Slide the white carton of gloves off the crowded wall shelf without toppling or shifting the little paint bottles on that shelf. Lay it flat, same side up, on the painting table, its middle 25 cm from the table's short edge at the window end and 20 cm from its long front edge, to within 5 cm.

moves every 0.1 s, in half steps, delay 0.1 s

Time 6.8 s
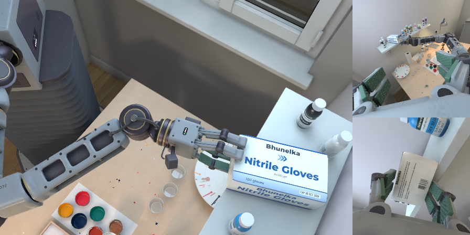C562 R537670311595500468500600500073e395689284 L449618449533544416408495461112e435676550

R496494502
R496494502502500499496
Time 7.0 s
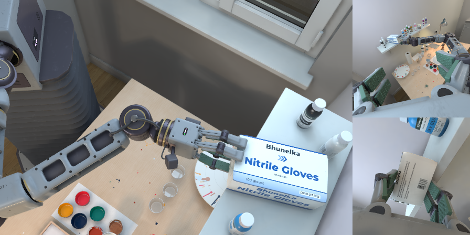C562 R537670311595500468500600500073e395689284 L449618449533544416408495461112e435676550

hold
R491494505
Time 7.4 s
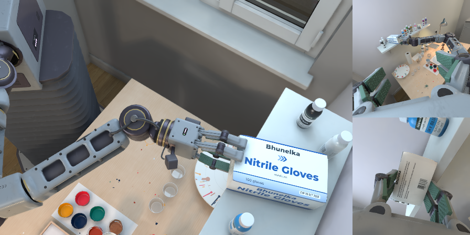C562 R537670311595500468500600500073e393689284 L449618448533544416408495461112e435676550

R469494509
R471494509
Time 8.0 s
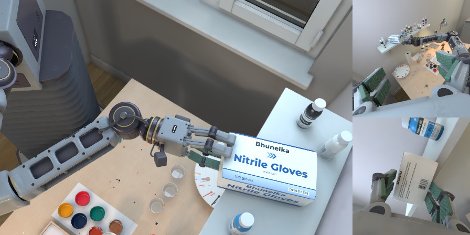C562 R531670313595500469500600500088e388685283 L448618449533544416408495461112e435676550

hold
hold
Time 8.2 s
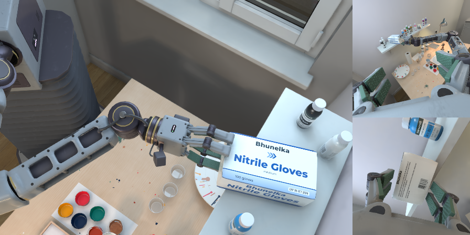C562 R531670313595500469500600500088e389685283 L448618449533544416408495461112e435676550

R498496501
R502496495
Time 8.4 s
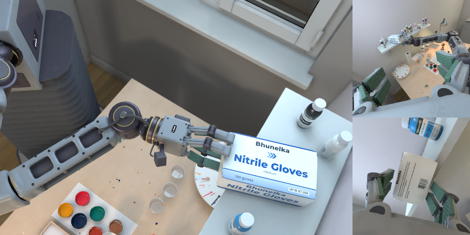C562 R531670313595500469500600500088e389686283 L449618449533544416408495461112e435676550

R509496486
R513496482
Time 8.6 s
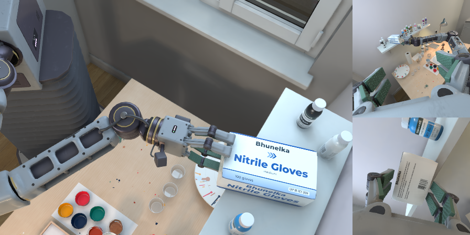C562 R532670312595500469500600500088e389686283 L448618449533544416408495461112e435676550

R513496482
R509496491
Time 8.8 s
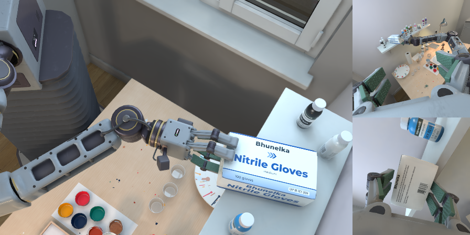C562 R534670310595500469500600500088e390686284 L448618449533544416408495461112e435676550

hold
hold
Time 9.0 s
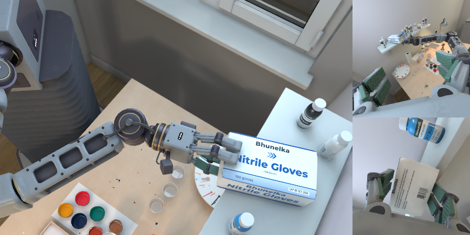C562 R535670308595500469500600500088e390687284 L449618448533544416408495461112e435676550

R495496503500500500482
hold
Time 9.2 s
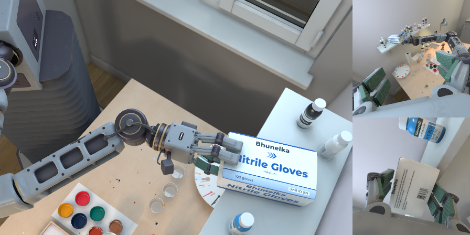C562 R535670309595500469500600500088e390687284 L449618449533544416408495461112e435676550

hold
hold
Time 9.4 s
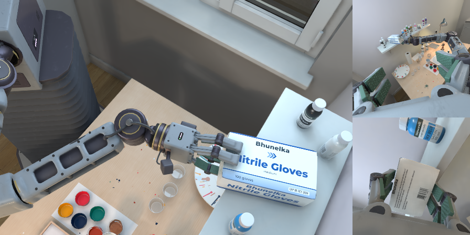C562 R535670309595500469500600500074e390686284 L448618449533544416408495461112e435676550

hold
hold
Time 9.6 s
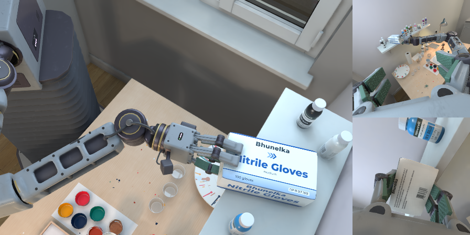C562 R535670309595500469500600500073e390686284 L449618449533544416408495461112e435676550

R488492504502500499496
R477492508
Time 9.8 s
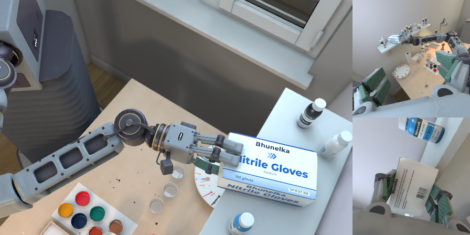C562 R535670309595500469500600500073e390686284 L449618449533544416408495461112e435676550

R457492513
R439490518499502498500
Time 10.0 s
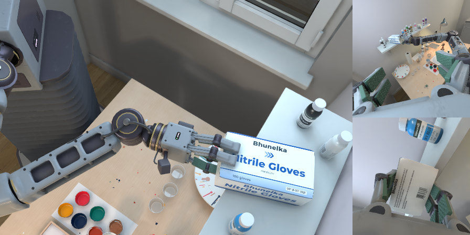C562 R531670309595500469500600500073e386684283 L449618448533544416408495461112e435676550

R429494519499502494500
R427498520497500486500e441478504
